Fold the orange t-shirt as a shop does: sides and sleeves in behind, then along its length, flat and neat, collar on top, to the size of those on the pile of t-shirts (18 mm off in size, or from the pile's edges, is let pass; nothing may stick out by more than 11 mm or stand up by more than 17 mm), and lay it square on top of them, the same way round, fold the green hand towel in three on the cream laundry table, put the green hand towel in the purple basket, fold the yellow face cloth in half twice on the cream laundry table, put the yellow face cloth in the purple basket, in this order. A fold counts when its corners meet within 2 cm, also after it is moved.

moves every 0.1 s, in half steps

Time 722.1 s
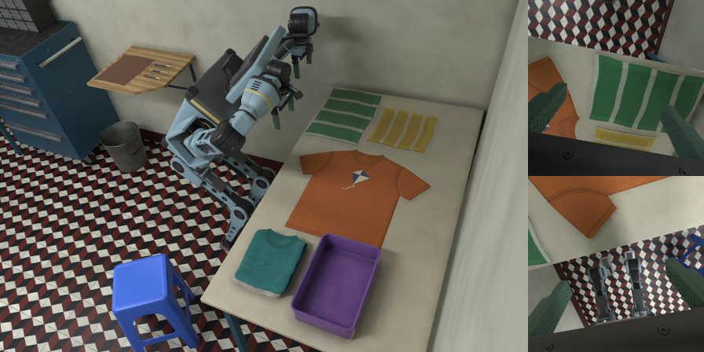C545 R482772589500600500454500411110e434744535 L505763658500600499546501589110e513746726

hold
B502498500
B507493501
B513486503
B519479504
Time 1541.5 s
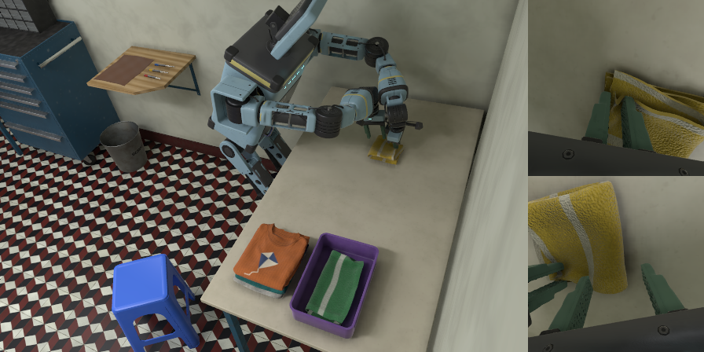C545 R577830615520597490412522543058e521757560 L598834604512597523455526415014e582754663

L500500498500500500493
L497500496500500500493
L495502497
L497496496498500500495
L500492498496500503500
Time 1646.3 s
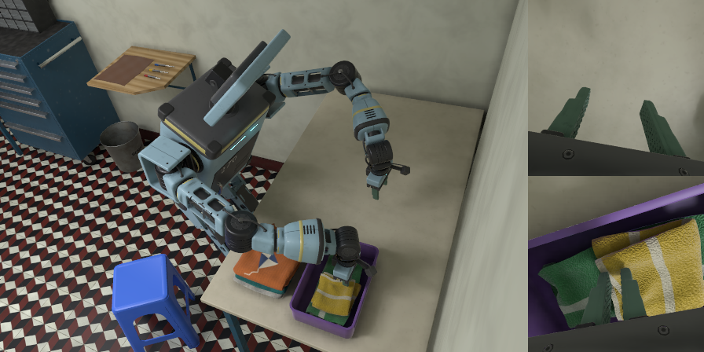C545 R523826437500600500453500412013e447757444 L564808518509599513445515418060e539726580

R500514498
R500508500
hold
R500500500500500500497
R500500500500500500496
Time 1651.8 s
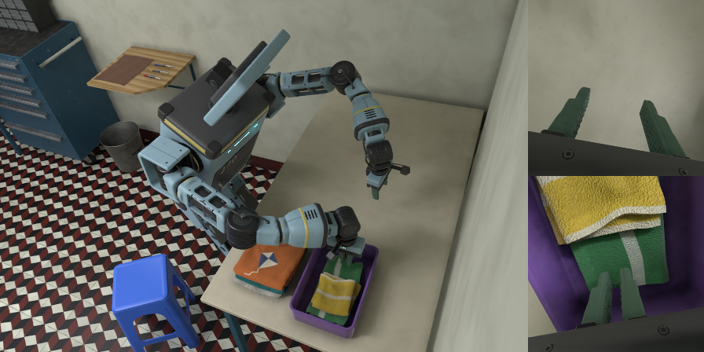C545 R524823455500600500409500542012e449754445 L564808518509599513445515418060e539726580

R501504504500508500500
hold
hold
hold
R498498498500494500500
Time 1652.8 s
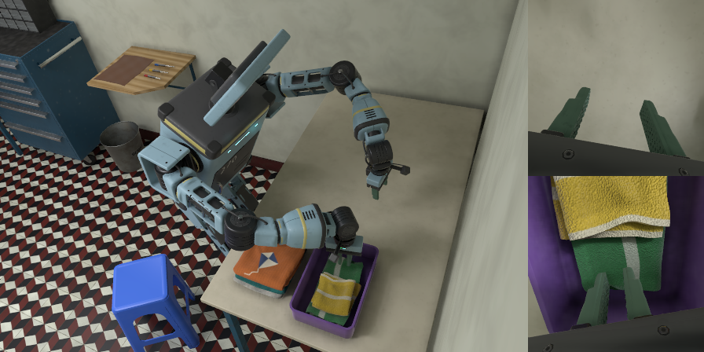C545 R523822453500600500402500522018e447754443 L564808518509599513445515418060e539726580

R490496491502468500500
R491496493502468500505
R492496491500466500500
R492498491500466500503
R493498493500468500500
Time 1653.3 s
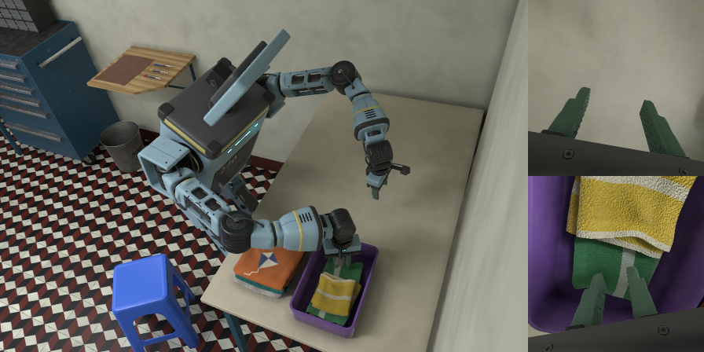C545 R520822451500600500400500491026e445754441 L564808518509599513445515418060e539726580

R491498493500468500503
R490498491500466500500
R492500491500466500503
R492500491500468500500
R490500491500468500503
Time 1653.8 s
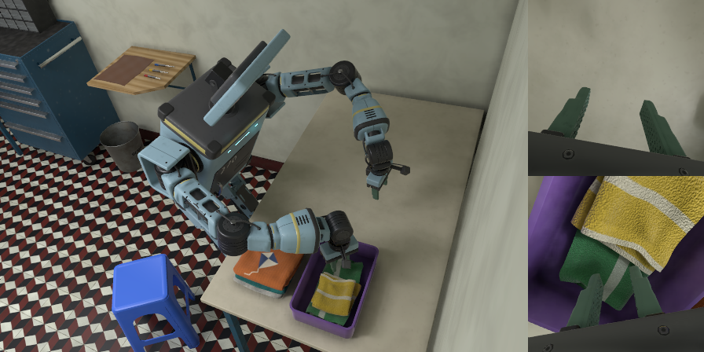C545 R518821449500600500408500460035e442753439 L564808518509599513445515418060e539726580

R490502491500468500500
R492502491500468500503
R492504489500466500500
R490504489500466500503
R490506489500468500500
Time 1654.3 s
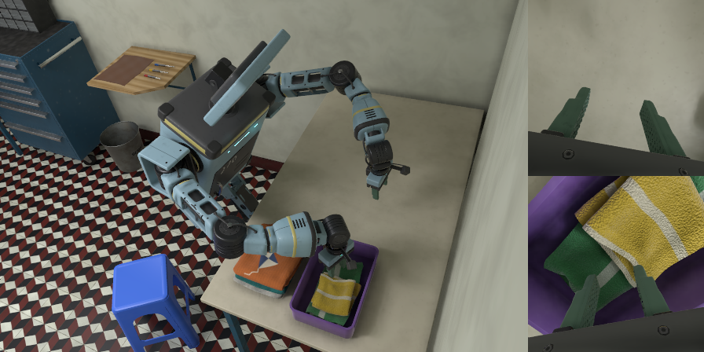C545 R516822446500600500425500433041e440754437 L564808518509599513445515418060e539726580

R490506491500468500504
R493508493500466500500
R495508493500468500500
R495510495500472500500
R495512497500476500500
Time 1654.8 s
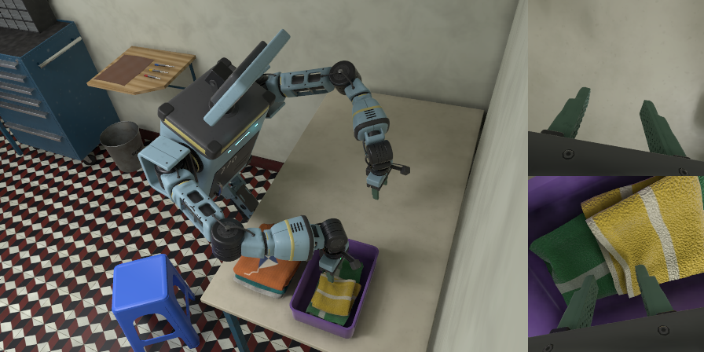C545 R514825444500600500448500415045e438755436 L564808518509599513445515418060e539726580

R496518499500484500500
R496524499500492500500
R498524500500496500500
R500520500
R500516500
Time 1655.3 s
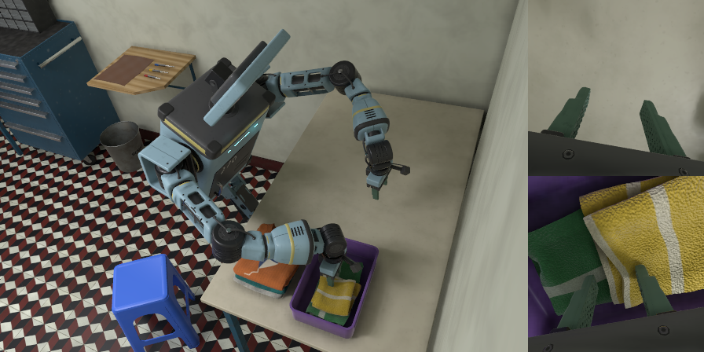C545 R513830444500600500453500411045e438758436 L564808518509599513445515418060e539726580

R500512500
hold
R500502500
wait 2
R497502496502500500495
R497502494504500497488e495496495
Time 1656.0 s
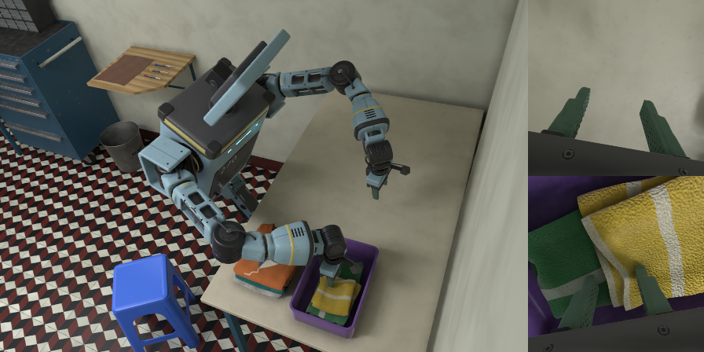C545 R513831444500600500453500411040e438758436 L564808518509599513445515418060e539726580

R497502492
R497500494500500500493
R497502494502500500500
R497500494504500497500
hold
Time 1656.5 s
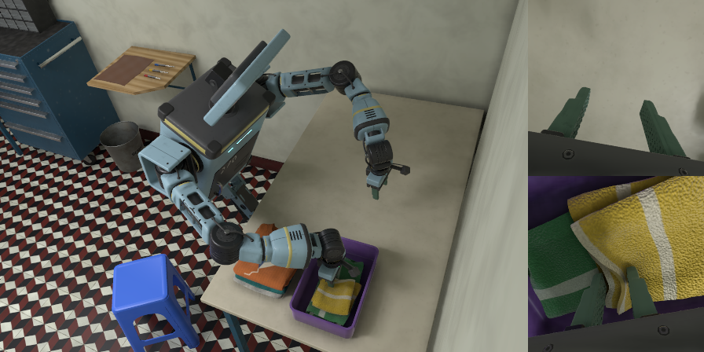C545 R512831442501600503453503412026e436758435 L564808518509599513445515418060e539726580

hold
hold
R499500496506500497494
R497500494509500494490
R495500493509500494500
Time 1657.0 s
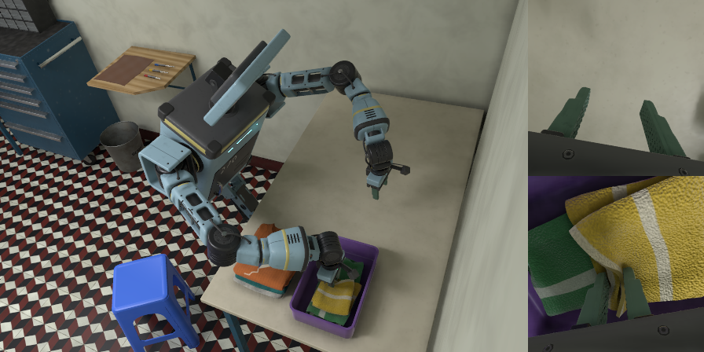C545 R512831441504600506453507412017e434758433 L564808518509599513445515418060e539726580

R497500494510500496497
hold
hold
hold
R498500498500500500494
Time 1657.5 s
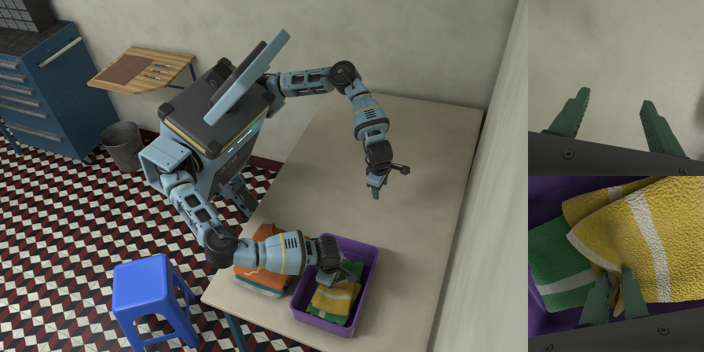C545 R511831441505599511453512412016e433759433 L564808518509599513445515418060e539726580

R497498494500500500492
R497498494500500500494
R497498494500500500495
R499500496500500500495
hold
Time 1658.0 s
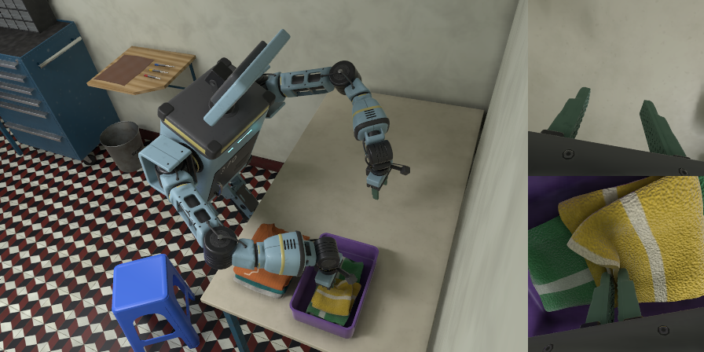C545 R511831439505599511454512412006e432759432 L564808518509599513445515418060e539726580

hold
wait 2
R500498500
R500496500498500500500
R500494500
R500492498498500500500
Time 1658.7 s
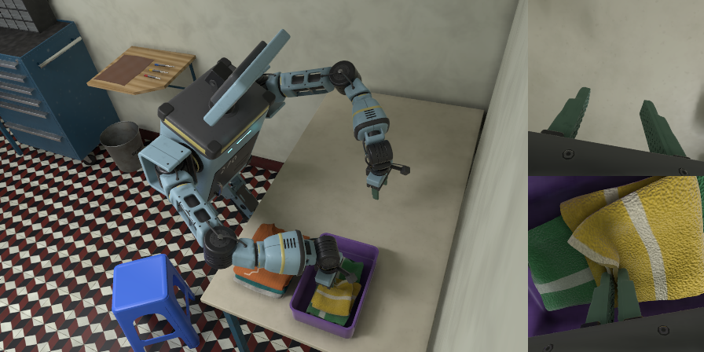C545 R511830439505599510454511412006e432758432 L564808518509599513445515418060e539726580

R500490498496500503500
R500490498
R500490500496500503500
R502490498
R504488497496500501500
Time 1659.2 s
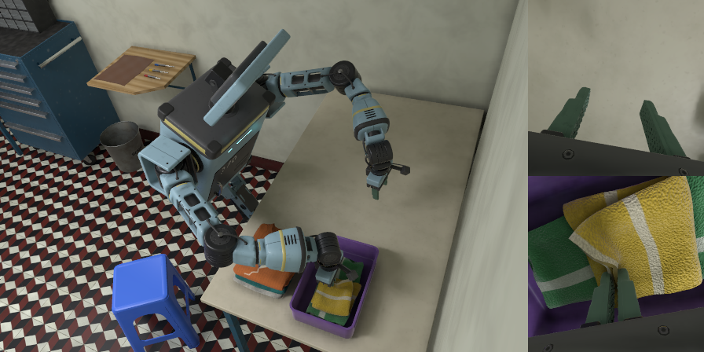C545 R511827439504600507454508412006e433757432 L564808518509599513445515418060e539726580

R503488495496500503500
R504492497496500503500
R506496497496500503500
R507500495
R507502495496502501500
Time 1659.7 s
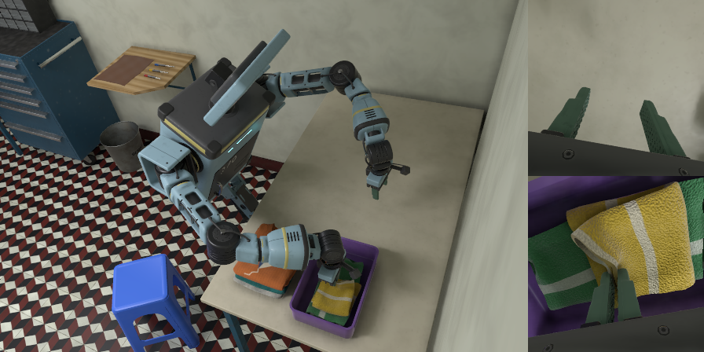C545 R512825437502600504454505412006e435755434 L564808518509599513445515418060e539726580

R506502497
R504502497498500500500
R502502498
hold
hold
R502506500502500500500
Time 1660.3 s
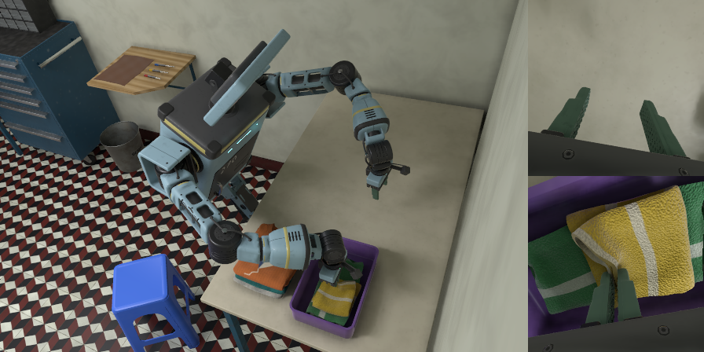C545 R513826437502600503453504412006e436756434 L564808518509599513445515418060e539726580

R504512499504500499500
R504514499506500497500
R502514500505500495500
R500514500507500495500
R498512500508500497500
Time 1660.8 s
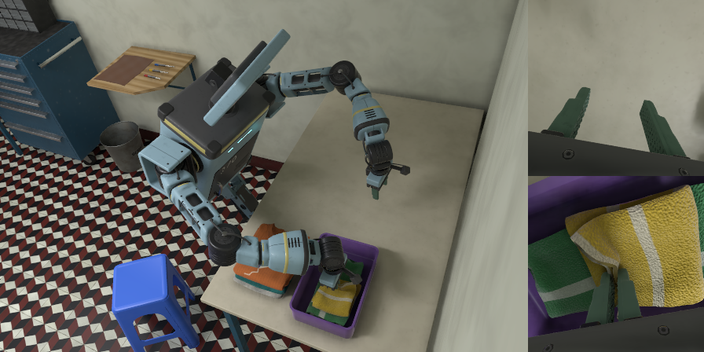C545 R514830437505599509454511412006e435758434 L564808518509599513445515418060e539726580

R500510500506500497500
R500506500506500497510
R503502506506500497500
R506500509504500497517
R506500513
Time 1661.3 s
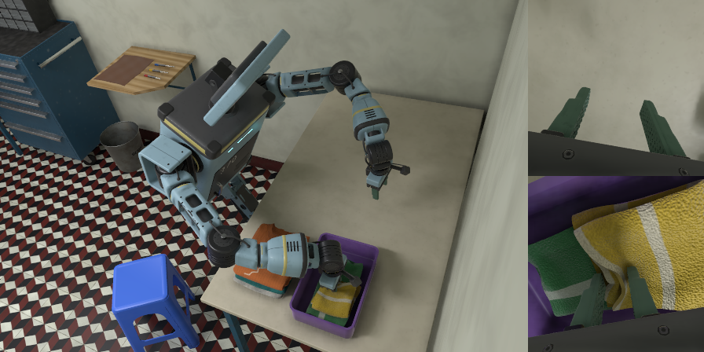C545 R514831438507599513454515413027e434760434 L564808518509599513445515418060e539726580

R506500511500500500511
R506498511
R506498511500500500510
R506500511
R506500509
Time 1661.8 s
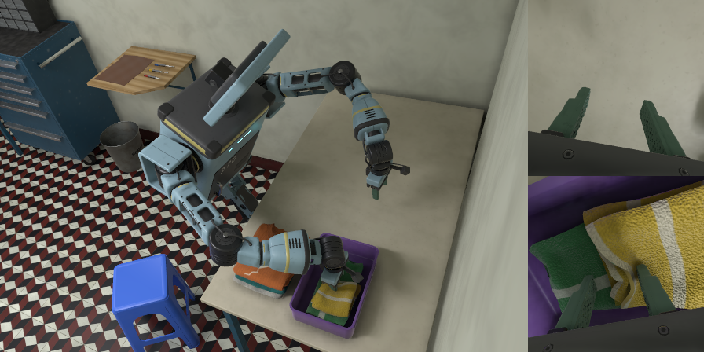C545 R516830441507599513454515413048e436760435 L564808518509599513445515418060e539726580

hold
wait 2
R500500500
R500498500
R500494500
R500494502
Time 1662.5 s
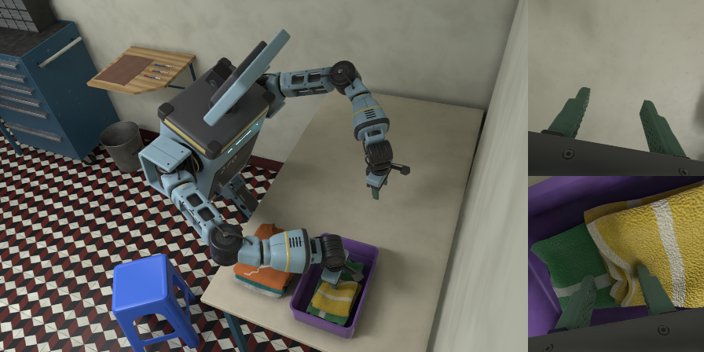C545 R516829442507599513454515412048e436760435 L564808518509599513445515418060e539726580

R502494502498500502500
R502492502496500503500
R500492502494500503500
R500496502
hold
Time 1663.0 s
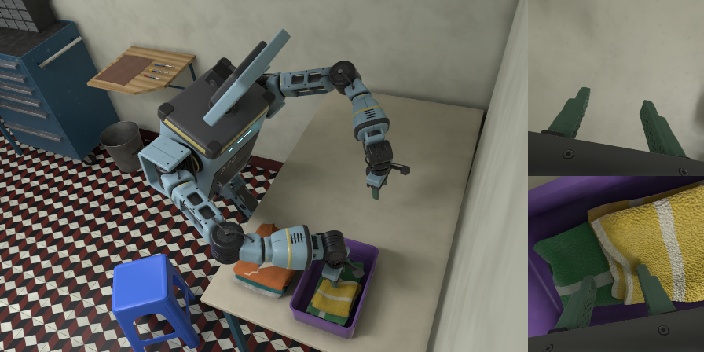C545 R517828443505599510454512412048e437758436 L564808518509599513445515418060e539726580

hold
R500494500498500500500
R500486500
R496482501494500503500
R492482503493500505500
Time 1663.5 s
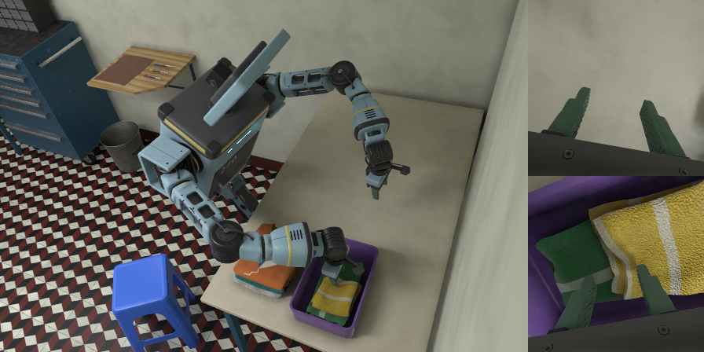C545 R516825443504600507454508412048e437757435 L564808518509599513445515418060e539726580

R493484505492500503500
R491486506496500503500
R492492503498500502500
hold
hold
hold
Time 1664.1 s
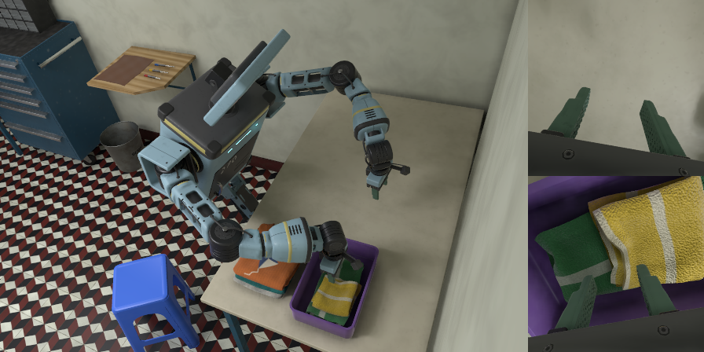C545 R515823444502600505453505412048e437754435 L564808518509599513445515418060e539726580

R501500504500500500497
R502500510498500500493
R500502514
R501504518496500503494
R501506518
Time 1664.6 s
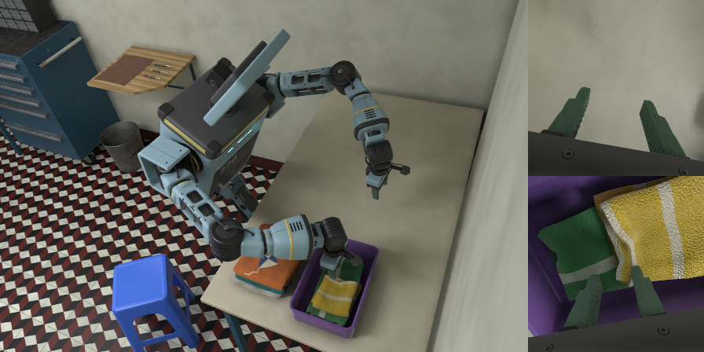C545 R515823447501600502454503411035e438754435 L564808518509599513445515418060e539726580

R501506518496500503495
R499508516
R500510514496500501500
R502516510
R501518508
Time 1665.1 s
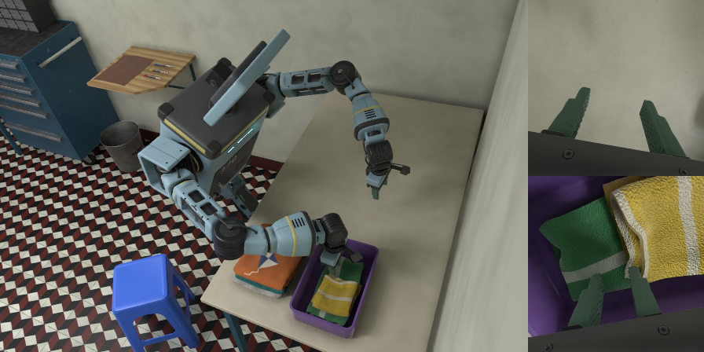C545 R515826451500600500453500412030e440755437 L564808518509599513445515418060e539726580

R499520506
R499522504
R500520502
R502516500
R502512498
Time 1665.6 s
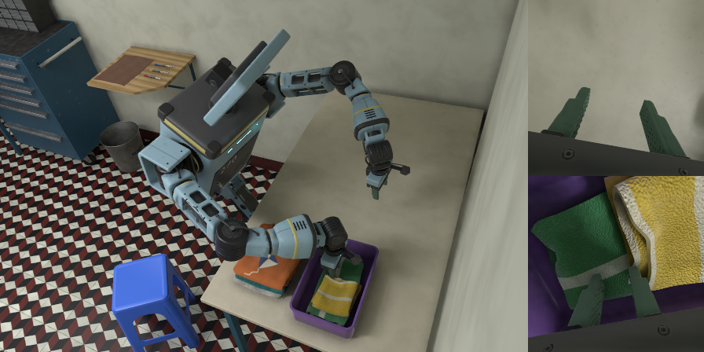C545 R515831451500600500453500412030e440758438 L564808518509599513445515418060e539726580

R500510498
hold
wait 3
R498502500
R494502499
R494500499
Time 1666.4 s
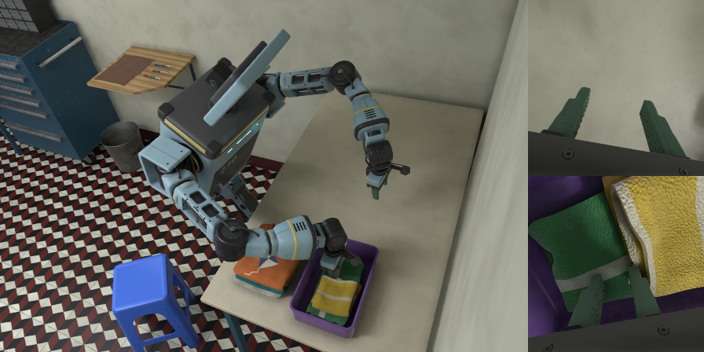C545 R514832451500600500453500411030e440759438 L564808518509599513445515418060e539726580

R494500499
R494500501
R494500501
R496500499
R496500499
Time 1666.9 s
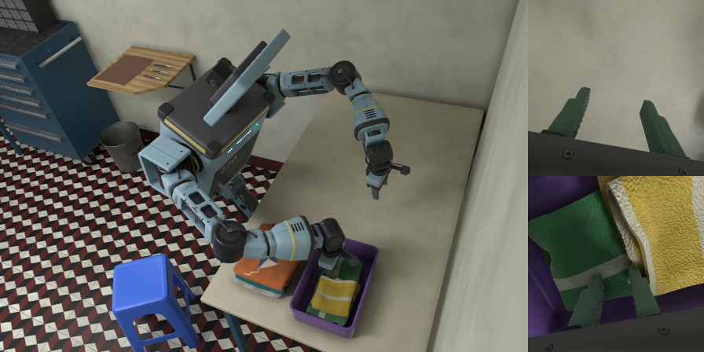C545 R513832451500600500453500412030e438758437 L564808518509599513445515418060e539726580

hold
hold
hold
R498496500494500503500
R500490500491500506500
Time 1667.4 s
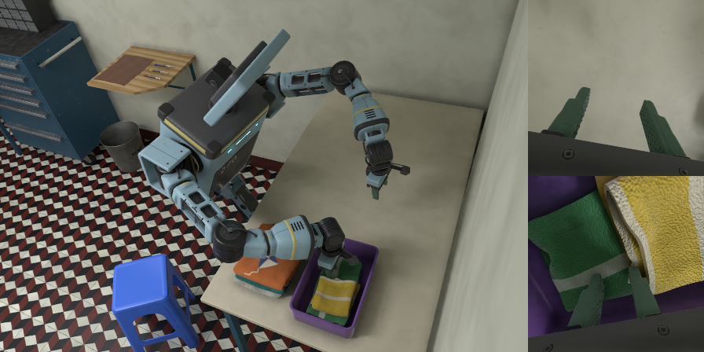C545 R512832451499600497453497412030e439758437 L564808518509599513445515418060e539726580

R504484501489500508500
R507480503489500506500
R511474502492500503500
R511472502e518478509
R508482501
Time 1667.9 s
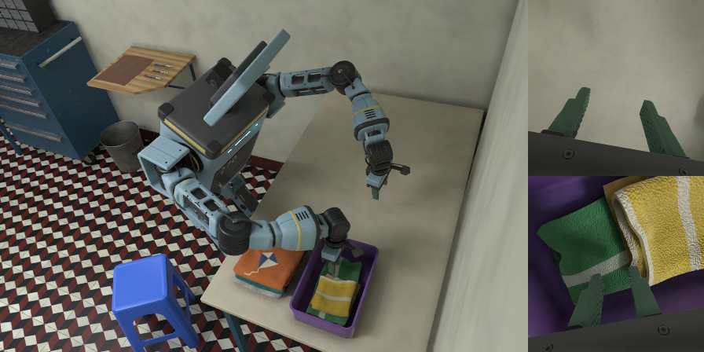C545 R515825451495599491454490412030e443753440 L564808518509599513445515418060e539726580

R502494502
hold
hold
R504500497498500502500
R505500495
R509502494496500503500
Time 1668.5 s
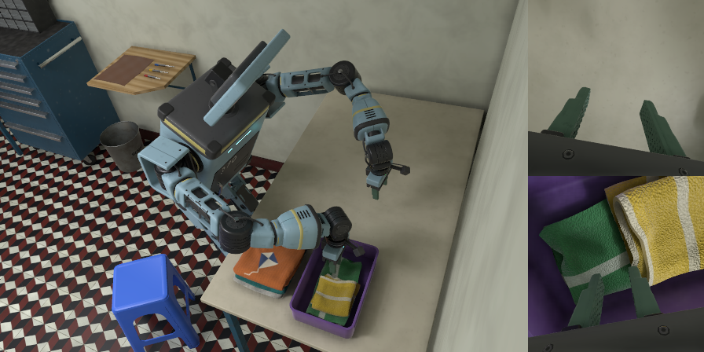C545 R515825451494599490454489412030e444753440 L564808518509599513445515418060e539726580

R509502492494500503500
R511502490494500503500
R511502490494500503500
R511504490494500503500
R509506490494500501500
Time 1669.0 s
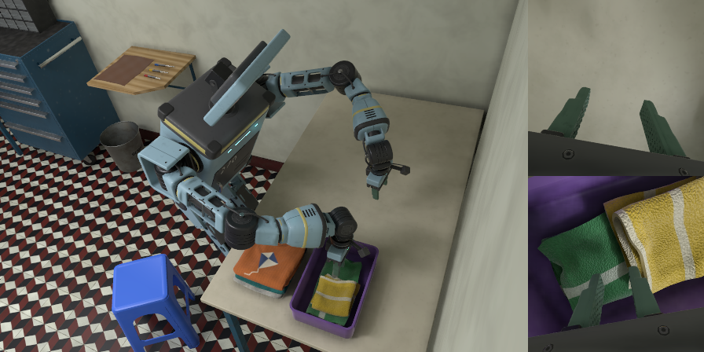C545 R518826449492599485454483413030e448753444 L564808518509599513445515418060e539726580

R507510493494500501500
R507514493494500503500
R505514495
R502514498
R500514500
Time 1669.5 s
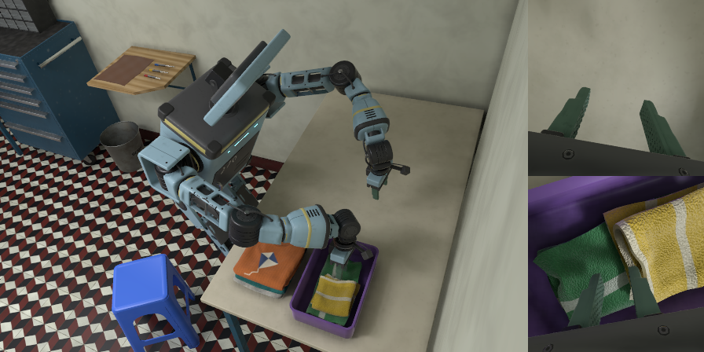C545 R520829447490598482454479413030e450755447 L564808518509599513445515418060e539726580

R500514500
R500510500
R500508500
hold
hold
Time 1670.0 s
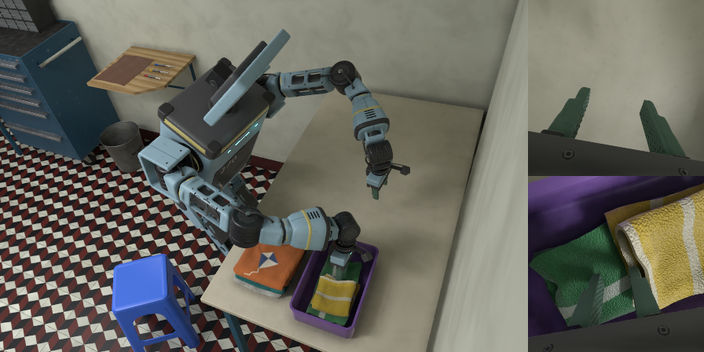C545 R519832447490598482455479413030e451756447 L564808518509599513445515418060e539726580

hold
R500496502500502500500
R501492504500504500503
R503486506500506500500
R503484508500508500503
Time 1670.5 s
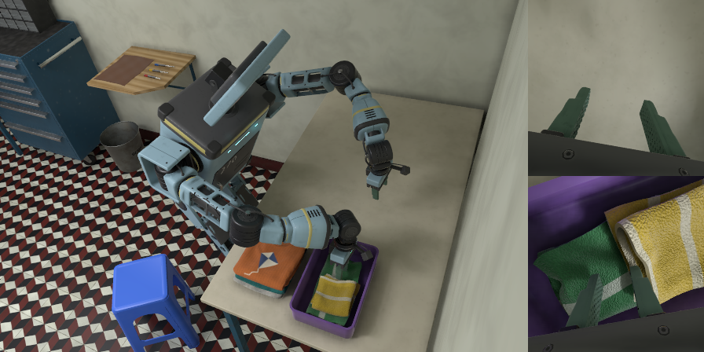C545 R520830448490598482451479415036e451756448 L564808518509599513445515418060e539726580

R503488506500512500500
R501494506498518502500
R499496504498524502500
R499498504496526503504
R497500505496528503500
